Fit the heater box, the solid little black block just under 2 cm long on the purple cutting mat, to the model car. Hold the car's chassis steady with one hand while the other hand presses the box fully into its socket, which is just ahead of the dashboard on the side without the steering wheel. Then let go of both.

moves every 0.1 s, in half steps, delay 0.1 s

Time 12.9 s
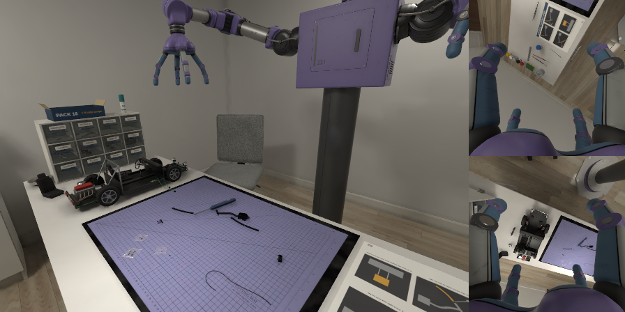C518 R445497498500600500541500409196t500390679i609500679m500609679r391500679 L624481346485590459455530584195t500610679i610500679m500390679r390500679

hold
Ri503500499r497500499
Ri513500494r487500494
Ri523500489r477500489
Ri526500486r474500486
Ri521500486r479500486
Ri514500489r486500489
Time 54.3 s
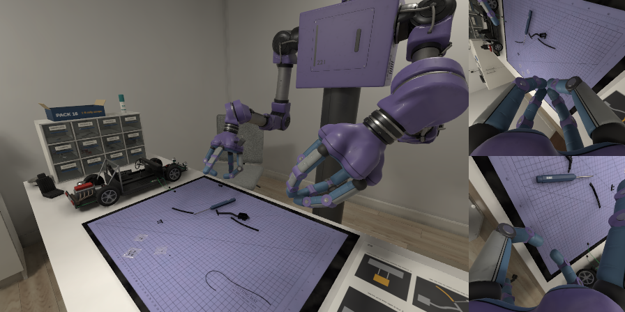C518 R484589446475591467406486531026t500477663i646500658m500523663r354500657 L534558352438574525576547545008t500514679i513500679m500486678r487500679

R498498496520470497500
R498500499520470497500
R498502499518468498500
R500502497517466497500
R498502499517466497500
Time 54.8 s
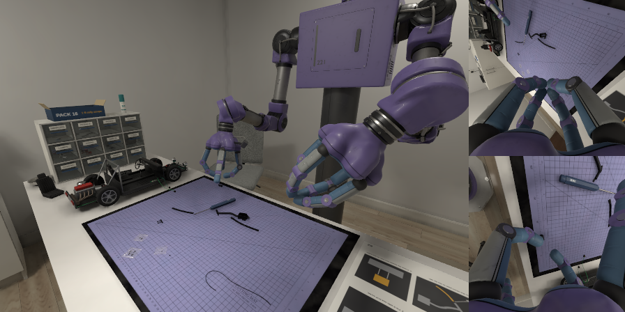C518 R484589446485597479401485500026t500477663i646500658m500523663r354500657 L534558352438574525575547545008t500514679i513500679m500486678r487500679

R497504498517468497500
R500506497515468496500
R498504499514466498500
R498506499512466496500
R500510500511466495500
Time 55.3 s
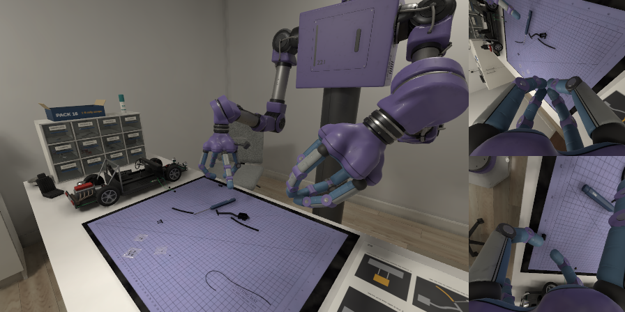C518 R484590446493599489406489467026t500477663i646500658m500523663r354500657 L534558352438574525575547545008t500514679i513500679m500486678r487500679

R500510500510464497500
R502512501510464497500
R500512500509466494500
R500512500509466494500
R500510500508468496500
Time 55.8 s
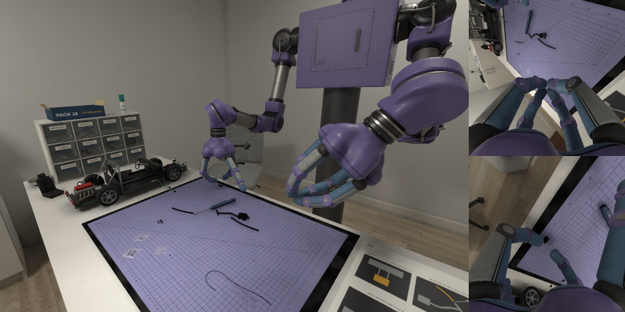C518 R484593447499600497422497437026t500477663i646500658m500523663r354500657 L534558352438574525575547545008t500514679i513500679m500486678r487500679

R503508500507472497500
R500506500507478497500
R500506500504484498500
R500504500501490498500
hold
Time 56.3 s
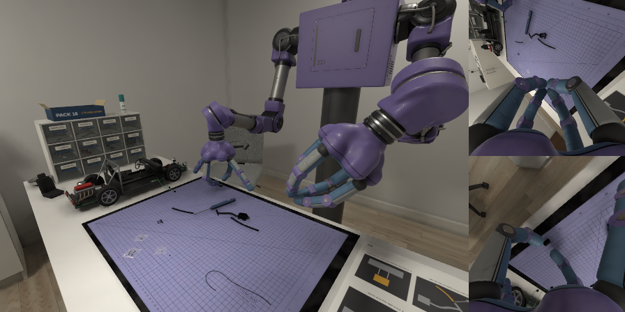C518 R485595447502600502438503422026t500477663i646500658m500523663r354500657 L534558352438574525575547545008t500514679i513500679m500486678r487500679

hold
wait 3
R500502500t500501500m500498499
R500504500502500501500t500502499i495500504m500496498r505500504
R499508502t500501499i500500501m500498499r500500501
R498510499500498500500t500502499i497500503m500497499r503500503
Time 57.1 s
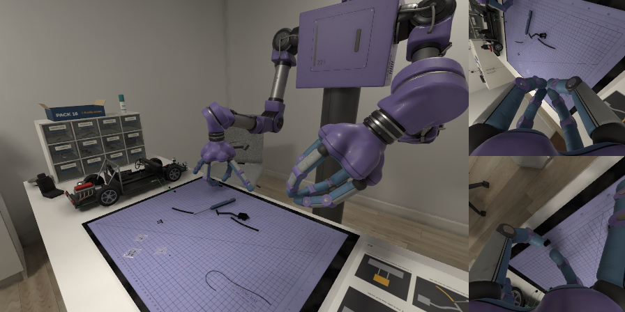C518 R484596447502600503439503421023t500479662i644500659m500521662r356500659 L534558352438574525575547545008t500514679i513500679m500486678r487500679

R500512500t500500501i502500498m500500501r498500498 L500500500
R500512500502498501500t500501500i497500502m500498499r503500502
R499508502t500503501i502500498m500498501r498500498
R500504500500498500500t500501499i501500499m500498499r499500499
R500502500t500502500i503500497m500499501r497500498
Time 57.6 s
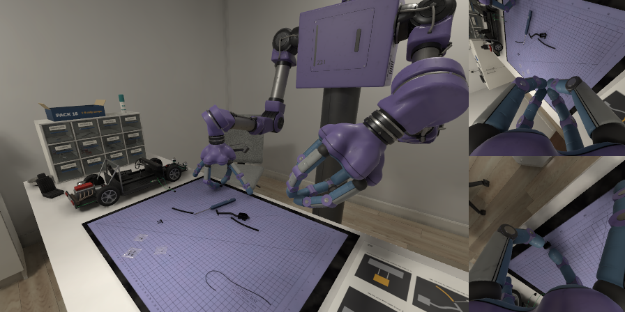C518 R484598447502600503440504420018t500481663i644500659m500518662r356500659 L534558352438574525575547545008t500514679i513500679m500486678r487500679

Rt500502499i500500501m500498499r500500501
Rt500499501i502500499m500501501r499500499
Rt500501500i498500502m500497499r502500502
Rt500504501i501500499m500496501r499500499
hold
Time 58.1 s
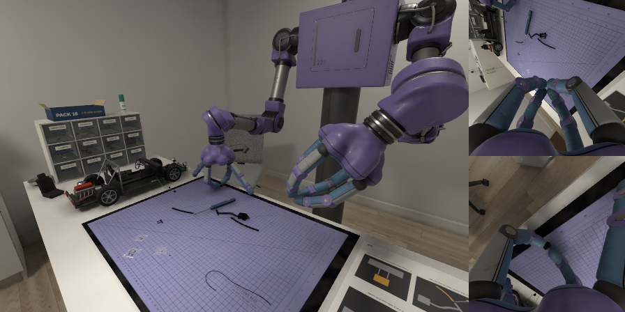C518 R484599447502600503440504420015t500482662i644500659m500517662r355500658 L534558352438574525575547545008t500514679i513500679m500486678r487500679

Rt500505500m500496500
Rt500505500m500495500
Rt500505500m500495500
Rt500505500m500495500
Rt500501498i498500502m500498498r498500498
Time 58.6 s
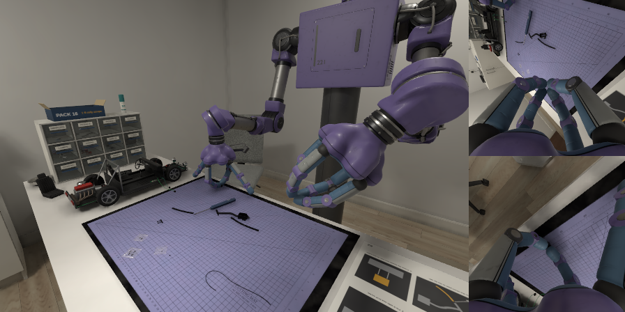C518 R484598447502600503440503420003t500489664i646500657m500511664r357500660 L534558352438574525575548545008t500514679i513500679m500486678r487500679

Rt500502498i495500504m500497498r500500499
Ri493500505r501500500
Ri494500505
Ri496500503r498500498
hold
